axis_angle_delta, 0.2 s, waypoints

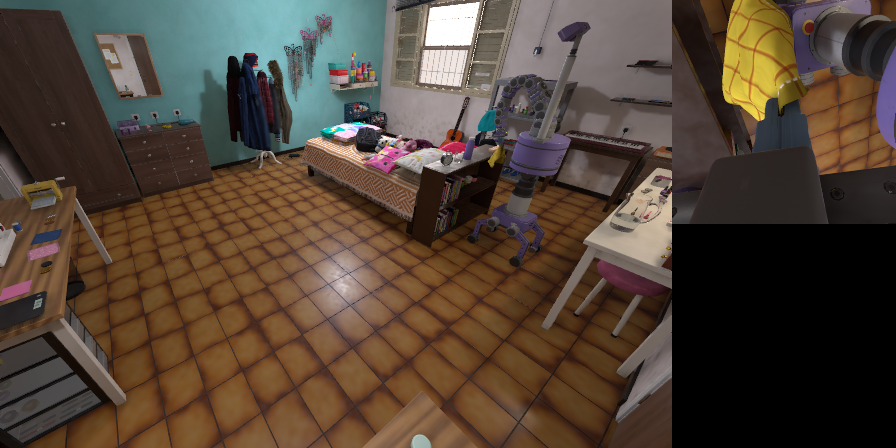R 347 -81 919, -30 -2 -95, -95 -4 30, 3. Base. Camera -913 2603 1705, 70 -47 -54, -56 -83 -1

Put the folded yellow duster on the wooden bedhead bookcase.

position: -0.1 0.0 -1.2; rotation: 0.83 -0.54 -0.14 0.2; gripper: 0.2
base: 0.0 0.0 0.0
